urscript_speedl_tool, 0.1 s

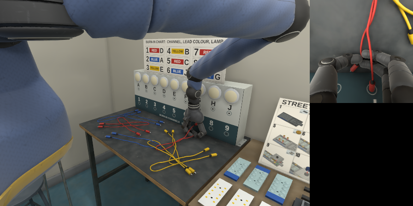R 215 510 895, 9 99 8, -65 0 76, 0, tips 0 -9 157, 15 10 157, -15 5 160. Base. Camera 511, 0 33 94, 100 1 0

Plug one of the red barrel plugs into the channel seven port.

speedl(in_tool([-0.012, 0.003, -0.042, 0.00, 0.00, 0.00]), a=5)
rq_move(255)
set_thumb([0.000, 0.000, 0.000])
set_index([0.000, 0.000, 0.000])
set_middle([0.000, 0.000, 0.000])
set_base([0.000, 0.000, 0.00])
